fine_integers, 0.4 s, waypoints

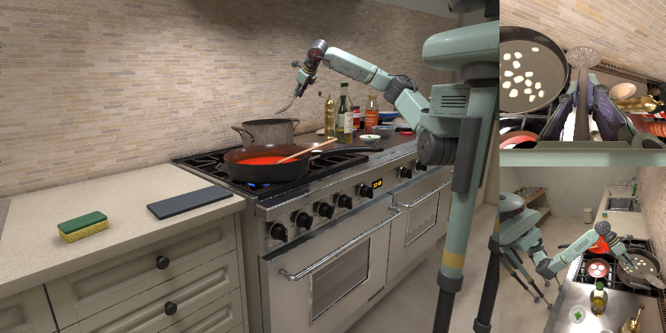R 913 -19 1186, 72 -13 -68, 19 -91 37, 13. Base. Camera -186 856 1224, 85 -45 -27, -49 -87 -6
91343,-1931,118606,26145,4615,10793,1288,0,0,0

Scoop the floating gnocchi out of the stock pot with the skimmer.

91312,-1617,118706,26077,4791,10707,0,3,-5,0
